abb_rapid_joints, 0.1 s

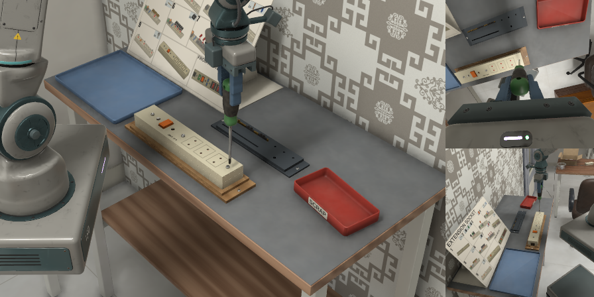R joints -47 12 -27 119 7 51 -14, 429 153 231, -1 1 -100, 49 -87 -1, 31. Torso joints 580. Base. Camera 434 -976 951, -1 80 -60, 100 1 -1
MoveAbsJ [-46.9,11.7,-27.4,118.9,7.5,51.1,-14.4], vmax, fine, tool0;
g_MoveTo 30.8;
Set_torso [580.3];
Set_base [0.0,0.0,0.0];

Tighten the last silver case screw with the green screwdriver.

MoveAbsJ [-42.7,11.4,-22.2,118.8,5.5,50.8,-42.1], vmax, fine, tool0;
g_MoveTo 21.7;
